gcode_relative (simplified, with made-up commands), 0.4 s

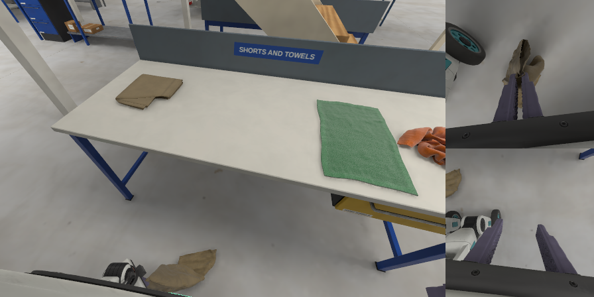R 218 -417 928, 0 0 -100, -18 -98 0, 60. L 172 344 434, 0 0 -100, 60 80 0, 8. Base. Head 9 49. Camera 147 12 1366, 65 10 -75, 15 -99 0

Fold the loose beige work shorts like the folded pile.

T1 G91 G1 X0.9 Y0.3 Z-0.1
T2 G91 G1 X5.2 Y0.6 Z6.4 A-0.1 B0.0 C-4.0 S4.5
